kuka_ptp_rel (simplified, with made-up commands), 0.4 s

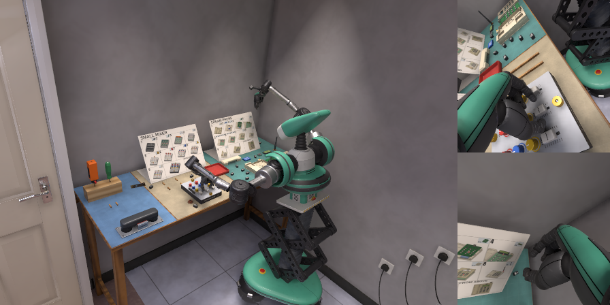R joints 130 25 -86 50 70 -95 49, 672 -238 345, 2 1 -100, 87 -49 1, 11, tips 15 29 125, 15 65 126, 6 43 74, -10 40 66, -22 39 59. L joints 112 102 -96 99 125 -94 -88, 346 459 59, 0 0 -100, -5 100 0, 20, tips 15 -22 125, 16 -72 125, 7 -44 74, -10 -41 65, -21 -39 59. Torso joints 190. Base. Camera -818 1413 1065, 65 -61 -45, -65 -75 8

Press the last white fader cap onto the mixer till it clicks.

R: GRIP(11.2)
L: PTP_REL {A1 1.08, A2 -0.64, A3 3.38, A4 -0.51, A5 0.74, A6 -3.49, A7 2.70}
L: GRIP(20.3)
L: SET_ring({ring_x 0.0, ring_y 1.0, ring_z 0.9})
